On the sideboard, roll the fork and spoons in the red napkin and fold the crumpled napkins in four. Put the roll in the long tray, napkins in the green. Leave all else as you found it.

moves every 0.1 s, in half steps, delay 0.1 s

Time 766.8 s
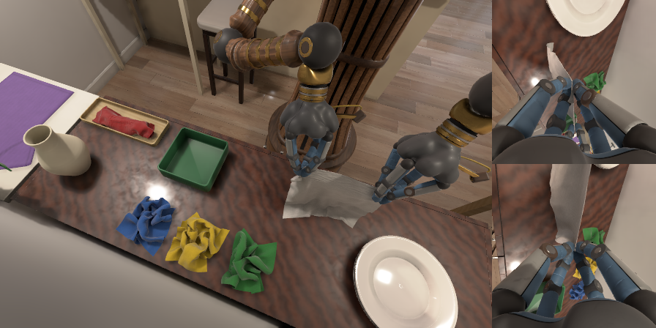C561 R543634323501587450420471448000t500489681i513503682m500508682r490499681e494625433 L592634304464587465538479410000t500507682i514496682m502489684r488498683e714599352

R507524531496500501500 L514522528496498501500
R507524531 L513524530496500501500e519518520
R507524531498500502500 L513524530496500501500
R507524531497502503500e505522532 L514522528496500501500
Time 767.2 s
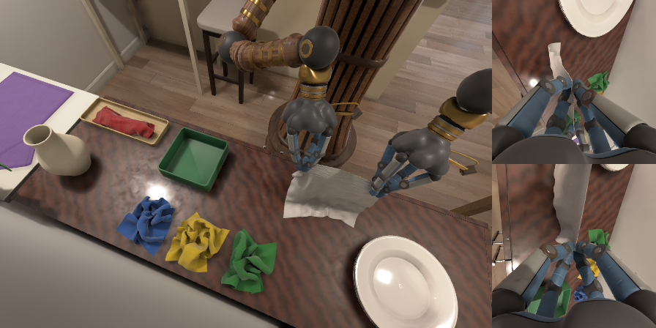C561 R546639330501585448420469448000t500489681i513503682m500508682r490499681e496632441 L595639310463585462539477411000t500507682i514496682m502489684r488498683e719605357

R507524531497502503500 L514522528496500501500
R507524531497500503500 L513524530496500501500
R509524531497500503500 L514524528496500501500
R507524533496500501500 L514524528496500501500
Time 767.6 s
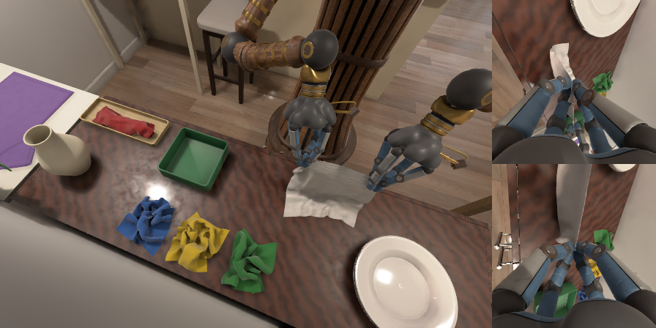C561 R548645336499583445421466449000t500489681i513503682m500508682r490499681e498638448 L597645316462583460539475411000t500507682i514496682m502489684r488498683e723610363

R507524533496500501500 L515522529496500501500
R507524531497500503500 L514522528496500499500
R506522527e509516531 L512522526496500499500
R506518525498500502500e506512527 L511520522496498501500
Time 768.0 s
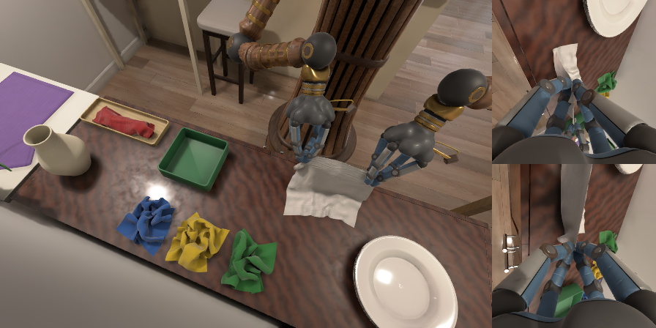C561 R551650342499582442421464450000t500489681i513503682m500508682r490499681e503644458 L599650322461582458539473412000t500507682i514496682m502489684r488498683e726614369

R505516521e508512525 L510514518
R502512518498502500500e506510519 L509510514
R499508513e503506512 L507508511
R498504509e501502506 L503504505498500500500
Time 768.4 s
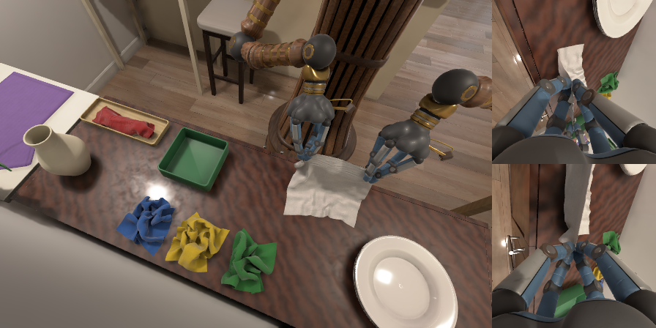C561 R552654346498581441421463451000t500489681i513503682m500508682r490499681e505647464 L601654326461581456540472413000t500507682i514496682m502489684r488498683e729618373

L502500502
L504498501500500498500
hold
hold
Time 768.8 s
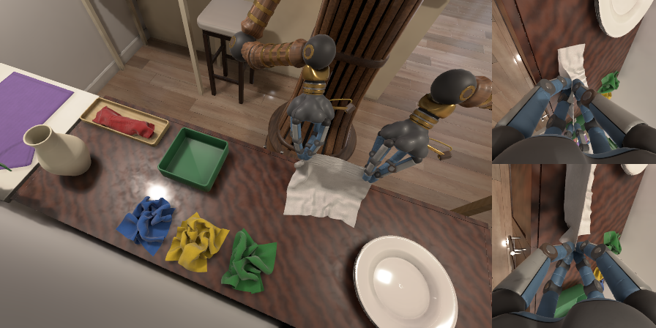C561 R553654346498581441421463451000t500489681i513503682m500508682r490499681e505648465 L601654327461581456540472413000t500507682i514496682m502489684r488498683e729618374

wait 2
R497500505 L504500501
R497504507498500502500 L505504503498498498500
R501510512497502503500 L504508507496498499500
R503514516496504501500 L505512513494498499500
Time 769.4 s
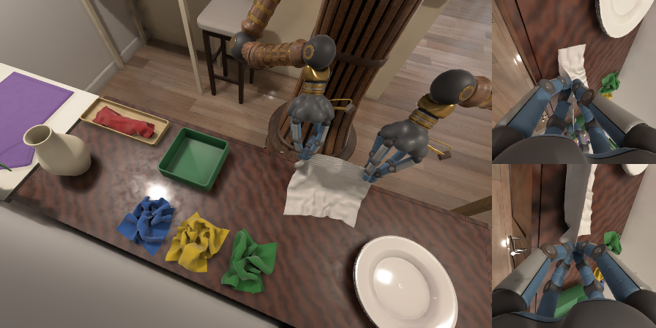C561 R553654346498581441421463451000t500489681i513503682m500508682r490499681e505648465 L601654327461581456540472413000t500507682i514496682m502489684r488498683e729618375

R506516519496506501500 L508518517493498497500
R509520521496506501500 L506520517493496497500
R507522523496506501500 L506522519491496498500
R507522523494506501500 L506522519491496498500
